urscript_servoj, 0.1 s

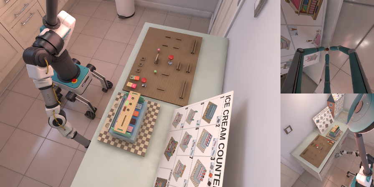R joints 47 36 -53 38 -53 27 -51, 653 -321 94, 41 37 -83, -91 22 -35, 24, tips 0 -18 199, 16 9 200, -16 9 200. Torso joints 26. Base. Camera 949 -546 1615, -22 43 -88, 92 39 -4
servoj([0.8207, 0.6234, -0.9290, 0.6658, -0.9165, 0.4737, -0.8953])
rq_move(220)
set_thumb([0.000, -0.018, 0.199])
set_index([0.016, 0.009, 0.200])
set_middle([-0.016, 0.009, 0.200])
set_torso([0.026])
set_base([0.000, 0.000, 0.0000])

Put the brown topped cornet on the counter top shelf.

servoj([0.8428, 0.5703, -0.9167, 0.5795, -0.8991, 0.4931, -0.9483])
set_thumb([0.000, -0.018, 0.200])
set_index([0.015, 0.009, 0.200])
set_base([0.000, 0.000, -0.0001])
